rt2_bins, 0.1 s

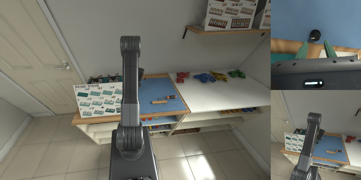R 575 -72 65, -6 23 -97, -97 -26 0, 46. Base. Head -6 46. Camera -87 -9 759, 69 -7 -72, -11 -99 0

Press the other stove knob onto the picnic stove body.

0 128 128 127 128 128 132 149 128 128 128 128 128
